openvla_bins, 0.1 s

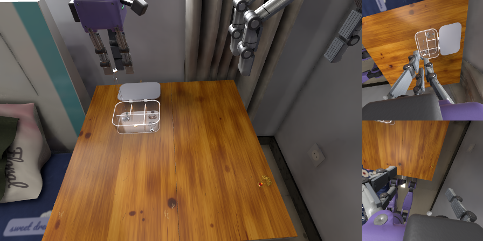R 156 -90 293, 0 67 75, 100 -3 3, 128. L -161 -142 501, 0 67 74, -8 -74 67, 7. Camera 1105, 0 -67 -74

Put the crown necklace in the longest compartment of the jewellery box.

128 128 128 128 128 128 255 126 138 140 128 128 128 10
